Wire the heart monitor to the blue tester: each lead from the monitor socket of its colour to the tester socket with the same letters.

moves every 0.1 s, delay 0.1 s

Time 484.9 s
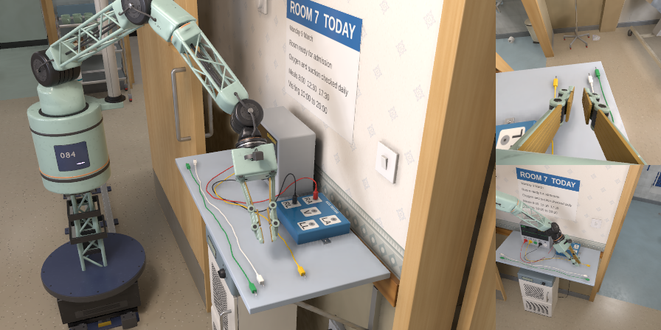C527 R506702530517571432401511487021e420569646

R493504482490493502500
R492504482489494501500
R492506481489494501500
R492508480489493501500
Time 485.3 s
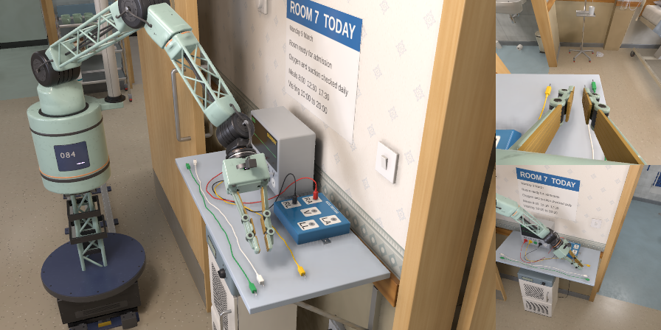C527 R503704522522561424403506476021e419572642

R493509480490493501500
R496511483492494501500
R498509487494496500500
R499506493497498500500
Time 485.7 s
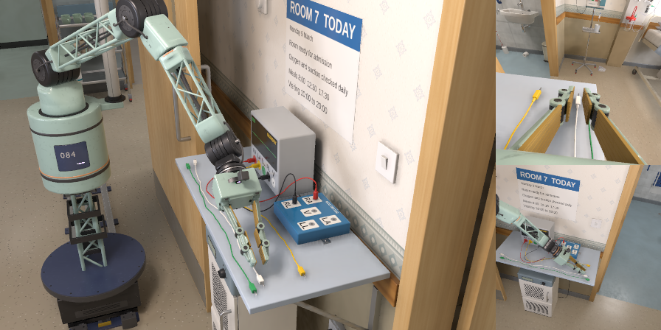C527 R501708515528552419405501468021e418577637

hold
hold
hold
hold
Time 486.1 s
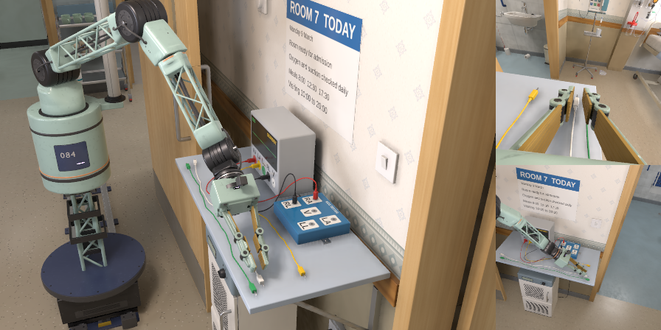C527 R500709513529550419406500466021e418579636

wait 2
R501505500500501500500
R501510499499502500500
R501513499
R500512500
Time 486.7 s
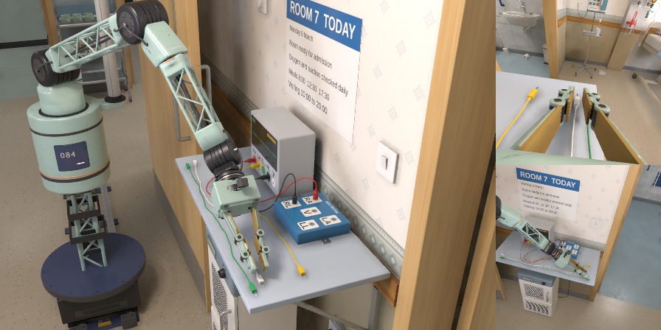C527 R501712513528550418405500468021e419582635

R500509500
R501506500
R500503500
hold
